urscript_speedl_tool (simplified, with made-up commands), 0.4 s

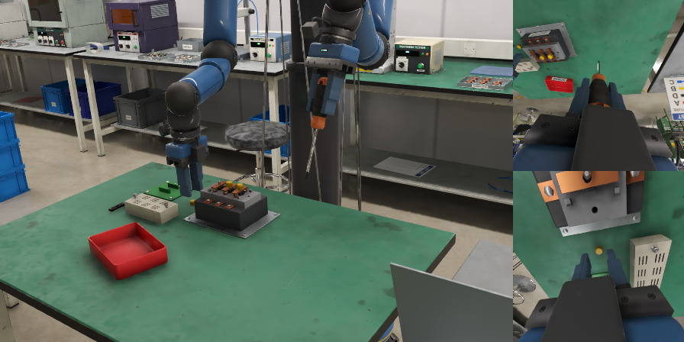R -185 517 1236, 0 100 0, -59 0 -81, 30. L 112 288 1070, -26 93 -26, 59 -6 -80, 31. Base. Camera 560, -2 36 93, 100 5 0

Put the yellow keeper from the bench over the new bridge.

right: speedl(in_tool([0.005, 0.004, 0.060, 0.00, 0.00, 0.00]), a=5)
right: rq_move(173)
left: speedl(in_tool([0.000, 0.000, 0.000, 0.00, 0.00, 0.00]), a=5)
left: rq_move(254)
set_base([0.000, 0.000, 0.000])
